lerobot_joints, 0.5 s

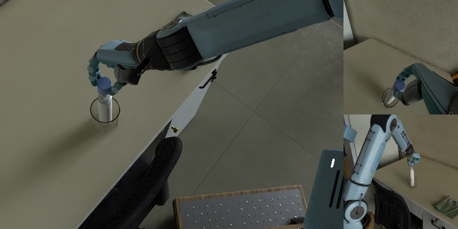R joints -39 30 30 110 104 -10 -87, 497 534 962, -21 22 -95, 70 72 1, 24, tips 16 28 124, 24 67 125, 6 67 125, -10 42 56, -22 42 51. Torso joints 575. Camera 90 551 1750, 37 -18 -91, -13 -98 14
{"j1.pos": -39.2, "j2.pos": 29.5, "j3.pos": 29.7, "j4.pos": 109.5, "j5.pos": 103.8, "j6.pos": -9.7, "j7.pos": -87.1, "grip.pos": 25, "thumb_x.pos": 15.5, "thumb_y.pos": 27.9, "thumb_z.pos": 124.2, "index_x.pos": 23.7, "index_y.pos": 66.9, "index_z.pos": 125.3, "middle_x.pos": 5.7, "middle_y.pos": 66.7, "middle_z.pos": 124.5, "ring_x.pos": -10.1, "ring_y.pos": 42.4, "ring_z.pos": 55.9, "little_x.pos": -21.9, "little_y.pos": 41.8, "little_z.pos": 50.7, "t1.pos": 575.4}

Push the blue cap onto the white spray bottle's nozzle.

{"j1.pos": -40.2, "j2.pos": 29.7, "j3.pos": 28.6, "j4.pos": 109.8, "j5.pos": 101.9, "j6.pos": -8.9, "j7.pos": -85.3, "grip.pos": 10, "thumb_x.pos": 18.2, "thumb_y.pos": 54.1, "thumb_z.pos": 114.8, "index_x.pos": 21.7, "index_y.pos": 52.5, "index_z.pos": 120.9, "middle_x.pos": 5.5, "middle_y.pos": 54.7, "middle_z.pos": 119.6, "ring_x.pos": -10.2, "ring_y.pos": 42.6, "ring_z.pos": 55.7, "little_x.pos": -21.5, "little_y.pos": 41.8, "little_z.pos": 50.6, "t1.pos": 575.5}
